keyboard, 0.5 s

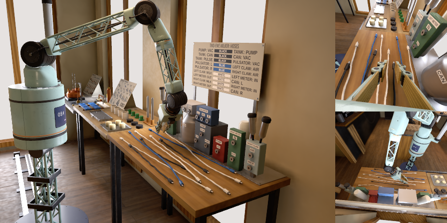R -29 538 1714, -26 71 65, 92 -2 39, 29. Base. Camera 639, 1 24 97, 100 -2 0

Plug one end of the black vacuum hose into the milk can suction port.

> a6 f8 w9 q4 j1
